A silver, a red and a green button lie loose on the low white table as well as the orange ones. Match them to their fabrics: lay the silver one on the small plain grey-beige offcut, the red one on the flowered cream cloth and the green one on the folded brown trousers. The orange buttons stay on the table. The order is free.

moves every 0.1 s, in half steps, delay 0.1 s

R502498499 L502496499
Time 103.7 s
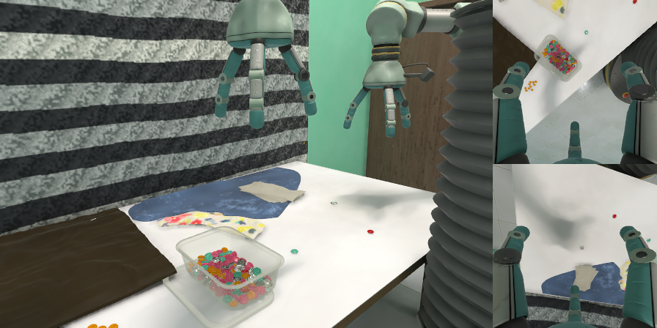C515 R581531445500600500408500461142t500418647i571541647m429541647e651473439 L507512369500600500592500539142t500582647i571459647m429459647e485460303

hold
hold
hold
L502498499
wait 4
R504496500 Lt500499500i499501500m501501500
R510496502 L504498505t500491500i492505500m508505500
R520496506500502500500 L509502509500502500500t500488500i490506500m510506500
R539498513500506500500 L516508524500504500500t500489500i490505500m510505500
R560498520500512500500 L524514537500506500500t500492500i491505500m509505500
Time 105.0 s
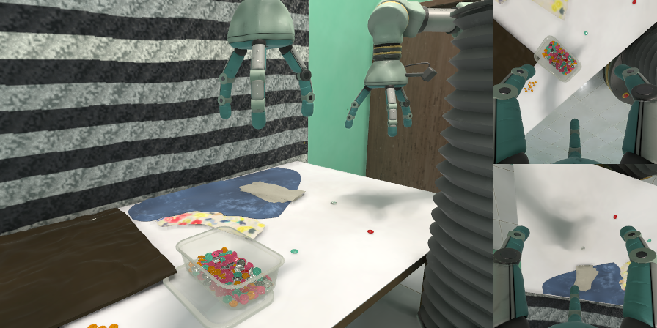C515 R582530445500600500408500461142t500418647i571541647m429541647e652472440 L508512370500600500592500538127t500572647i562464647m438464647e485460304

R584498529500520500500 L536522558501510502500t500494500i490506500m510505500
R603498536500526500500 L546528574501512502500t500495500i490506500m510506500
R616498540500532500500 L558536590500518500500t500495500i491506500m509506500
R622498542500534500500 L563540601500522500500t500493500i490506500m510506500
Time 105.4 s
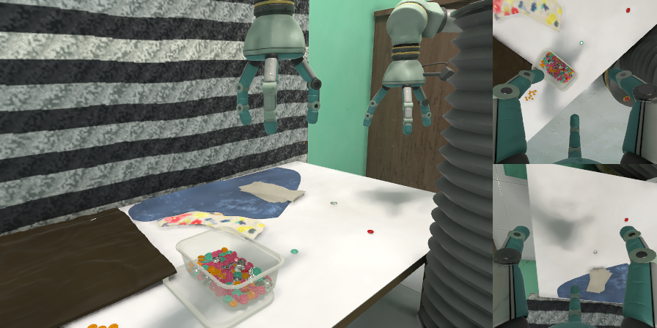C515 R597531450500600500404500472142t500418647i571541647m429541647e664473442 L514517380500600500594500533104t500564647i551471647m449470647e486465314

R616498540500532500500 L566544608500526500500t500492500i490506500m510506500
R607498536500528500500 L566544608501528502500t500492500i490505498m510506498
R589498529500520500500 L566544608501530502500t500492499i490506493m510506493
R573496523500514500500 L566544608502530499500t500491500i490506490m510506490
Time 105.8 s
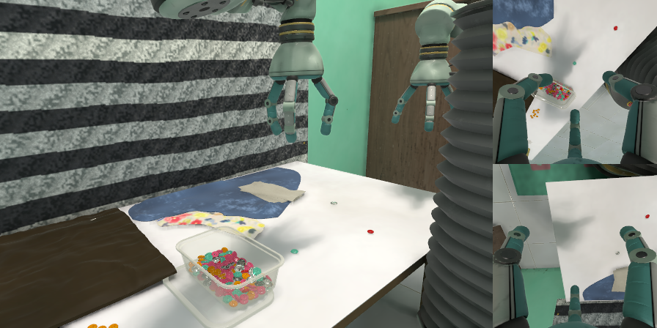C515 R616531457500600500400500491142t500418647i571541647m429541647e683474442 L525524399500600500598500518080t500554647i539478646m461478646e490472335

R552496517500508500500 L566546608502532499500t500492500i489506488m511506488
R536498512500506500500 L565546609502532499500t500488494i490506492m510506492e566532608
L566544608501534502500t500488490i491505496m509505496e570518606
L566544608500532500500t500488488i493504499m507504499e576510606
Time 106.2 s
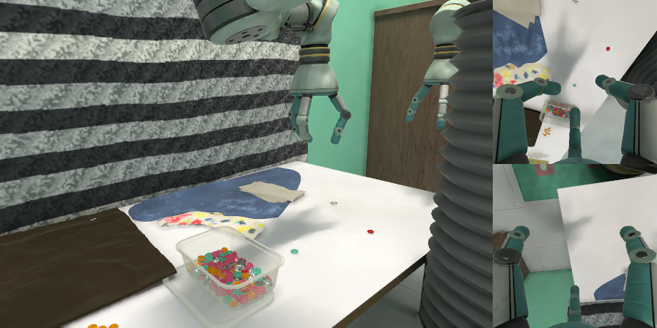C515 R625531460500600500400500496142t500418647i571541647m429541647e692473441 L536533418500600500600500500051t500541644i526485633m474485633e500476355

R502496499 L566544608503532501500t500489491
L564544607502530499500t500491495
L565550604503530501500t500493498
L561556602502528499500t500495500
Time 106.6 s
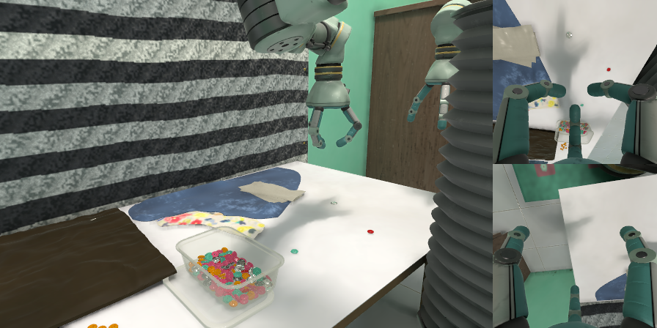C515 R625531460500600500400500496142t500418647i571541647m429541647e693473441 L547541437500600499598500481033t500528633i520488633m480488633e513478372

L553570585503524501500t500506503i498501499m503501499
L540580567502520499500t500498500i500500499m500500499
L525584539503516501500t500497499
L511578519502512499500i501500500m499500500
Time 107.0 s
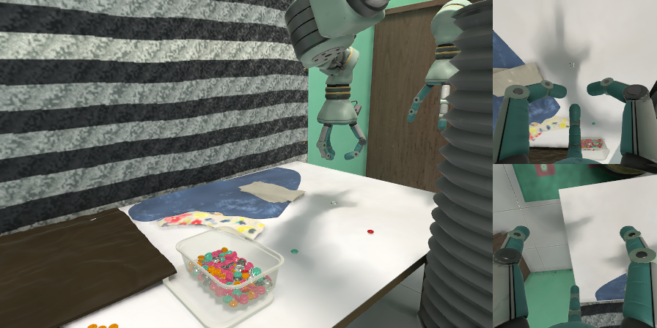C515 R626531460500600500400500496142t500418647i571541647m429541647e693473441 L556553451500600499594500467031t500527634i519489632m481489632e531481385

L503562505503508501500
L502544499t500499500
L501524497
L500510496500502500500
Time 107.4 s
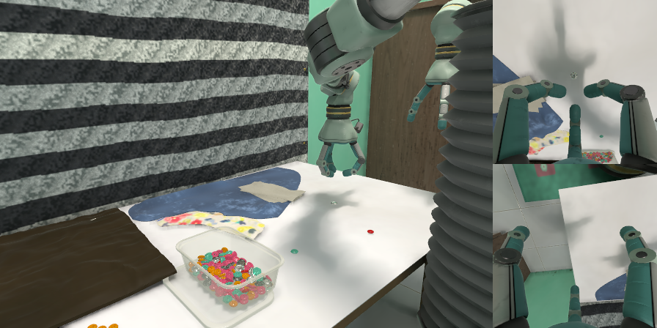C515 R625531460500600500400500496142t500418647i571541647m429541647e693473441 L557564453500600500593500462030t500523633i520489632m480489632e539487387

hold
hold
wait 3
R499496498 L499494498
R498494496 L499492498
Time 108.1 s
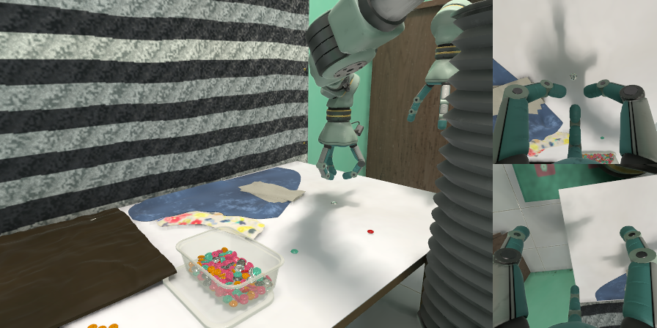C515 R626531460500600500400500496142t500418647i571541647m429541647e693473441 L557565453500600500592500462030t500523633i520489632m480489632e540487387

hold
hold
hold
R501498497 L501498497
R501508497e496514500 L501508497e508518498
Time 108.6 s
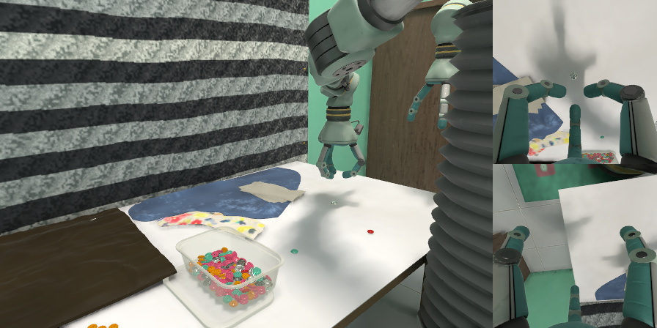C515 R625530460500600500400500496142t500418647i571541647m429541647e693473441 L557564453500600500592500462030t500523633i520489632m480489632e540487387

R501524497e496530500 L501524497e508534498
R499542498e496548500 L500542496e509550500
R500550500e496554500 L499550498e507552501
R500546500e496552500 L499546498e504552503
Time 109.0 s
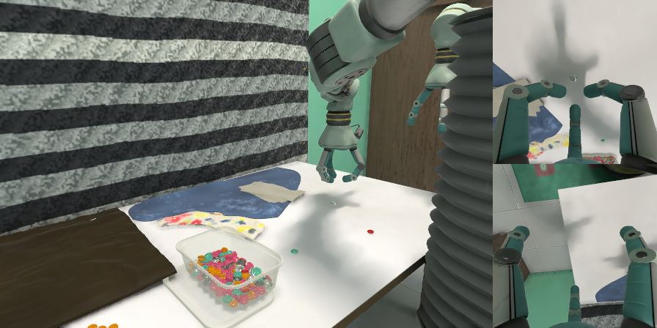C515 R625534460500600500400500496142t500418647i571541647m429541647e693477441 L557568453500600500592500462030t500523633i520489632m480489632e540492386

R500532500e496538502 L499534498e504540503
R499514498
hold
hold
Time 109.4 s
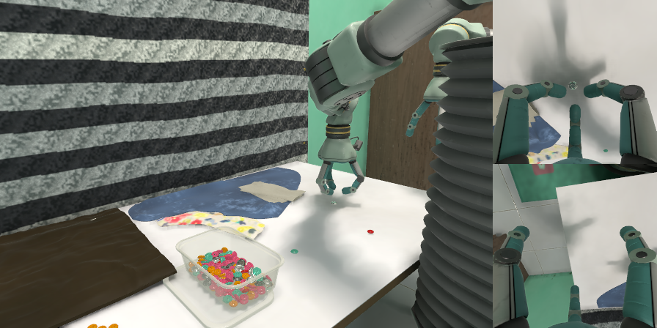C515 R625541460500600500400500496142t500418647i571541647m429541647e693484441 L557576453500600500592500462030t500523633i520489632m480489632e540499386

hold
hold
hold
L499506498
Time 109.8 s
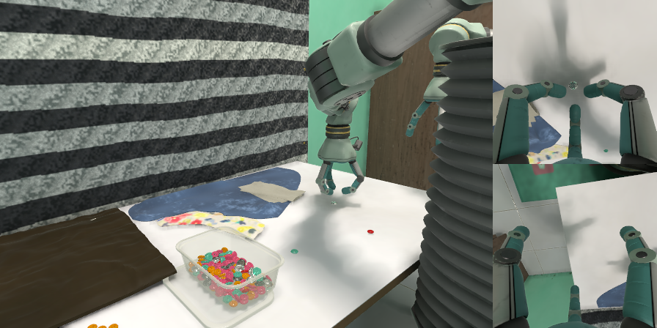C515 R625541460500600500400500496142t500418647i571541647m429541647e693484441 L557575453500600500592500462030t500523633i520489632m480489632e540499386

L499514498
L499528498
L499534498
L499532498
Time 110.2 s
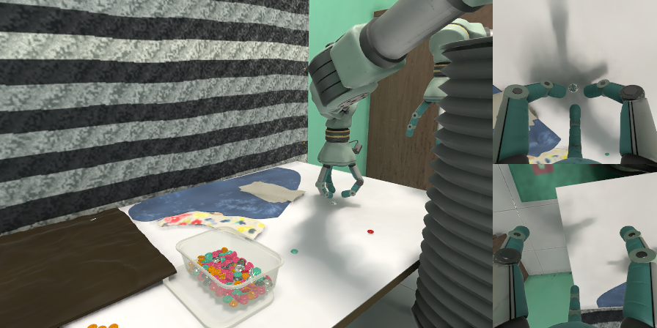C515 R625541460500600500400500496142t500418647i571541647m429541647e693484441 L557579453500600500592500462030t500523633i520489632m480489632e541500387

L499526498
L499518498
L499516498
hold
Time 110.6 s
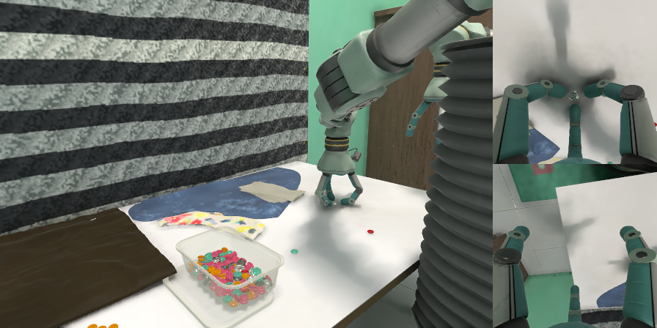C515 R625541460500600500400500496142t500418647i571541647m429541647e693484441 L557584453500600500592500462030t500523633i520489632m480489632e545502387

hold
Li500499501m500499501
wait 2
Lt500496501i496502501m504502501
L498500496
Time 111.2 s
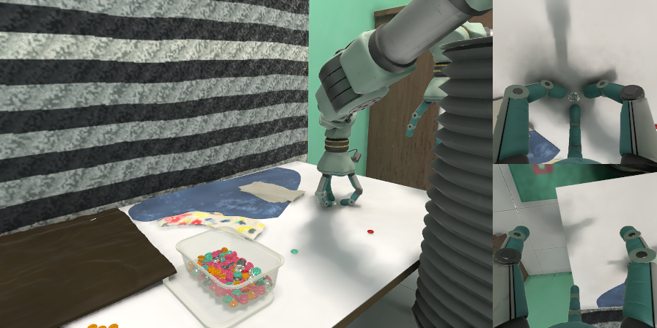C515 R625541460500600500400500496142t500418647i571541647m429541647e693484441 L557584453500600500592500462028t500522632i519489632m480489632e546502387

L498500496500498500500t500496500m504502500
Lt500496500i496502500m504502500
Li496502500m504502500
Lt500497500i496502500m504502500
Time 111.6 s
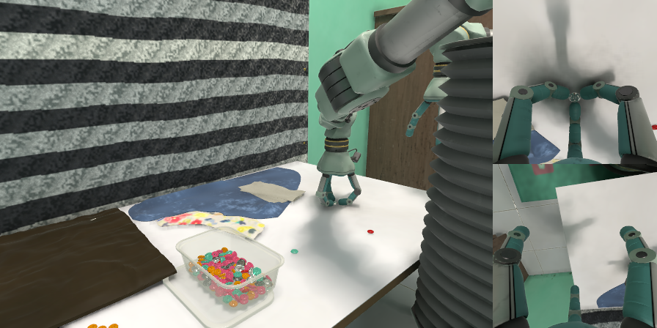C515 R625541460500600500400500496142t500418647i571541647m429541647e693484441 L557584453500600500593500462017t500517632i515492632m485492632e546502387

Lt500496500i496502500m504502500
Li496502500m504502500
L500500496t500501500i499501500m501501500
Lt500499498i497502497m504502497
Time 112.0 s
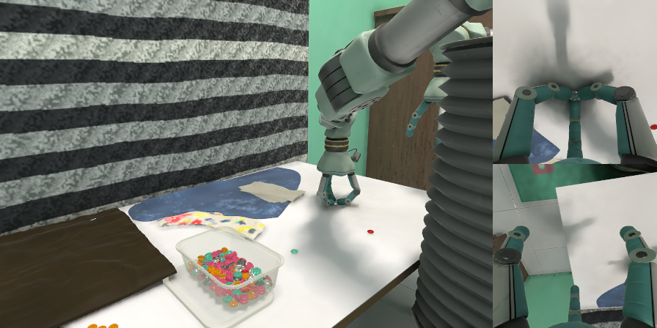C515 R625541460500600500400500496142t500418647i571541647m429541647e693484441 L557584453500600500593500462012t500514633i512493633m488493633e546502387

Li496502496
Lt500497499i496502498m504502498
hold
Li496503498
Lm503502498
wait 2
L500494496
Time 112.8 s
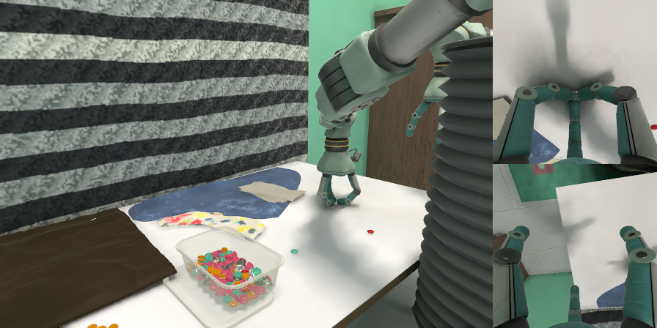C515 R625541460500600500400500496142t500418647i571541647m429541647e693484441 L557584453500600500593500462010t500514632i511493632m489494632e546502387

L500486496
L500478496
L499468498
L493454499504498500500
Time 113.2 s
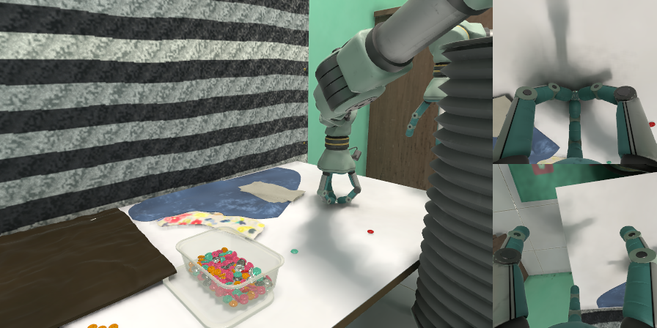C515 R625541460500600500400500496142t500418647i571541647m429541647e693484441 L557582453500600500593500462010t500514632i511493632m489494632e544502387

L483442506510496502500
L460440519520492504500
L436448532525488506500
L415464545529486506500
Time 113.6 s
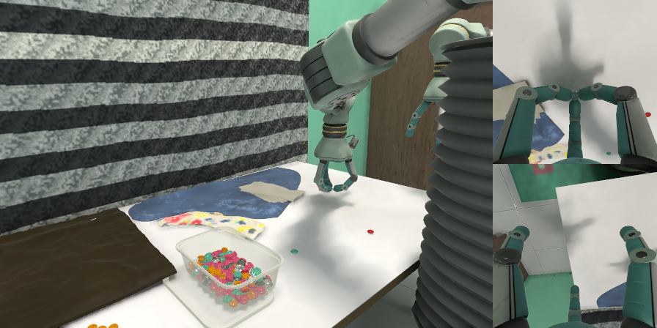C515 R625541460500600500400500496142t500418647i571541647m429541647e693484441 L553573455498600507594504465010t500514632i511493632m489494632e537498385

L405480551534484506500
L403496552534484506500
L404508550532486507500
L417522544525490506500
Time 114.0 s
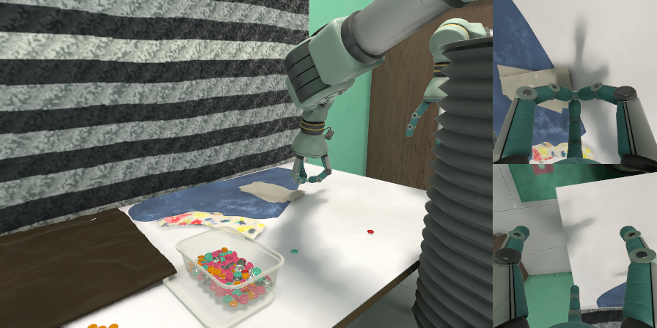C515 R625541460500600500400500496142t500418647i571541647m429541647e693484441 L537570465493597525596513476010t500514632i511493632m489494632e531498382

L434536533518492505500
L461544521
L481542511505498502500
L495536503
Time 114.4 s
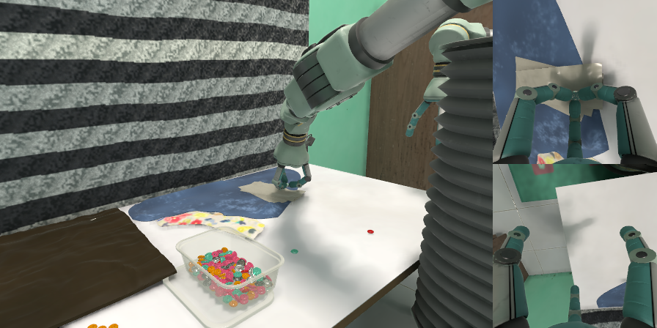C515 R625541460500600500400500496142t500418647i571541647m429541647e693484441 L526577471490594534597517481010t500514632i511493632m489494632e535500383

L499526498
L502516495
hold
L500498496
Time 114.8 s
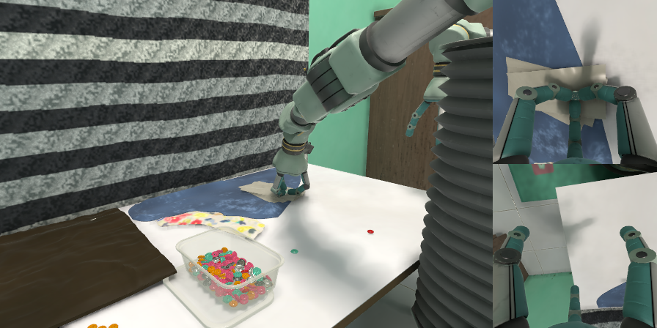C515 R625541460500600500400500496142t500418647i571541647m429541647e693484441 L526582471490593534597518481010t500514632i511493632m489494632e541501386

hold
hold
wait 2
Lt500499499i499501499m501500499
Lt500502500i503499500m497498500
